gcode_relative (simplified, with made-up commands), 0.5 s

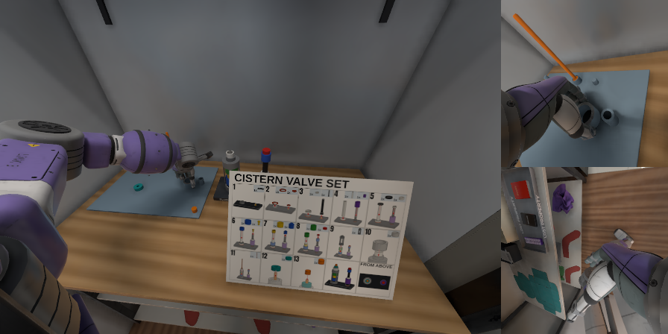R 140 -107 677, 11 99 -12, 17 -14 -97, 96, tips 15 -12 123, 21 106 124, 4 106 125, -13 107 122. L 443 578 847, 0 0 -100, -22 -98 0, 46, tips 15 -14 125, 23 -75 126, 6 -75 126, -10 -40 66. Base. Head 35 37. Camera 153 50 1340, 65 45 -61, 57 -82 0

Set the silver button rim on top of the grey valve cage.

T2 G91 G1 X0.0 Y0.0 Z0.0 A0.0 B0.0 C0.0 S29.0
T2 M100 (thumb) 0.8 -10.6 -0.8
T2 M100 (index) 0.4 4.4 -1.3
T2 M100 (middle) 0.0 3.1 -1.2
T2 M100 (ring) 0.0 0.0 -4.4
